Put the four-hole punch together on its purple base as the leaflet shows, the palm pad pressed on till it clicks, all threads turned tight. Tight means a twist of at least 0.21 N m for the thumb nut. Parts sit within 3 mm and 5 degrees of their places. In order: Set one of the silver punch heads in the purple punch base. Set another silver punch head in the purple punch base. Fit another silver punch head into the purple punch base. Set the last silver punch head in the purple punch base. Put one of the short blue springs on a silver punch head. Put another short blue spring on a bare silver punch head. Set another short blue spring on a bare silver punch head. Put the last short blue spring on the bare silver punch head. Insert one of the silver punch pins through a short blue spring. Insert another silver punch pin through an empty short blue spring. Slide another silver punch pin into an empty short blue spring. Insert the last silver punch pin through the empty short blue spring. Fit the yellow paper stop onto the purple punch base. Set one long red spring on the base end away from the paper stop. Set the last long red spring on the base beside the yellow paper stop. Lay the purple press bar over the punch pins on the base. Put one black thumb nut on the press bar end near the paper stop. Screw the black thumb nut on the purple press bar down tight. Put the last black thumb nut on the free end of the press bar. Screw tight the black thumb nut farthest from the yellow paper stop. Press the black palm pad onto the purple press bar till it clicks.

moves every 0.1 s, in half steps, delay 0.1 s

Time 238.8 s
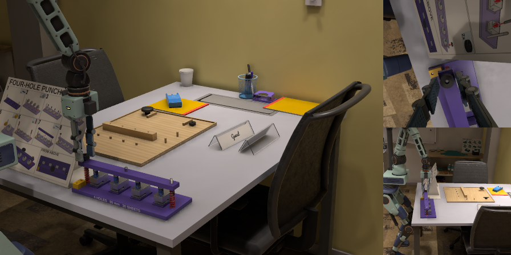C520 R412660643500600499548501588036e374515621

R502500501502396501500e512504474
R500500500502396501500
R500500500500398500500
R499500502500398500500
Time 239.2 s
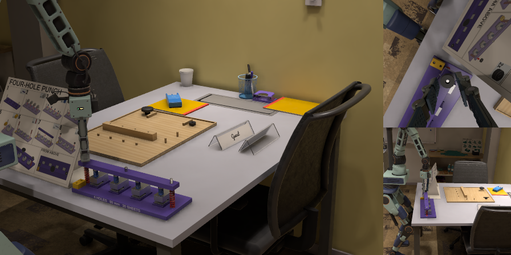C520 R413660643500600499472501596036e376515616

R500500500499396502500
R500500500499398502500e513506470
R500500500502396501500
R500500500502398501500
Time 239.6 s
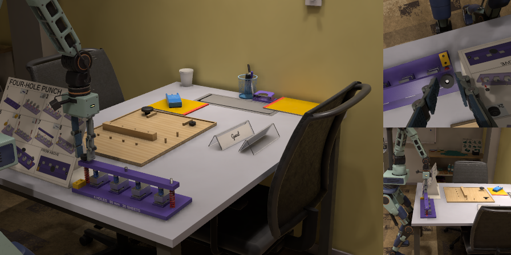C520 R412660643499600499413500549036e379516611

R500500500500398500500
R500500500500398500500
R498500499500396500500
R500500500500398500500e518514462
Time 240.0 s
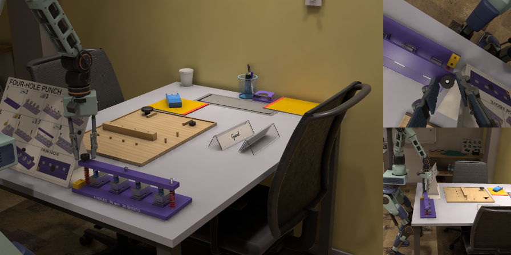C520 R412660643499600499404499473036e381518605

R502500501500398500500
R500500500502398501500
R499500502502398501500
R500500500500398500500
